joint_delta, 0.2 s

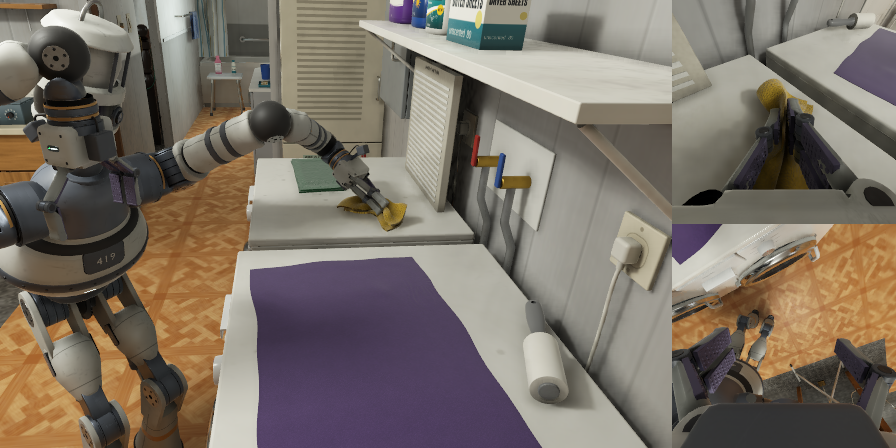R joints 170 26 77 82 -44 -108 38, 370 -120 1063, 0 0 -100, 34 -94 0, 120. L joints 149 14 -75 104 117 -92 63, 442 550 892, 87 -4 -49, 1 -100 9, 7. Torso joints 351. Camera 1033 -398 1375, -55 71 -44, 78 62 3

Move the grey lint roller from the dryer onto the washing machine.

R499499499499500500500500 L483504522484517516500493
